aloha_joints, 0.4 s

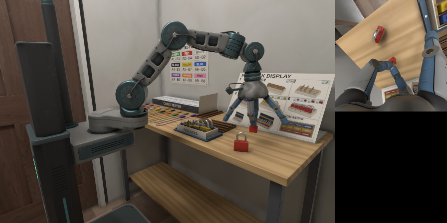R joints 66 -25 32 78 7 65 -63, 472 -476 918, 3 -9 -100, 96 27 0, 0, tips 0 -8 157, 111 0 148, 0 7 157, -106 0 152. Torso joints 529. Base. Camera -239 -817 1146, 61 75 -24, 77 -64 -4
[1.150, -0.441, 0.562, 1.363, 0.116, 1.132, -1.093, 0.00, 0.000, -0.008, 0.157, 0.111, 0.000, 0.148, 0.000, 0.007, 0.157, -0.106, 0.000, 0.152, 0.529, 0.000, 0.000, 0.000]

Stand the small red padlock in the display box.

[1.187, -0.557, 0.244, 1.755, 0.130, 1.073, -0.935, 0.00, 0.000, 0.000, 0.153, 0.102, 0.000, 0.153, 0.000, -0.005, 0.150, -0.099, 0.000, 0.155, 0.529, 0.000, 0.000, 0.000]
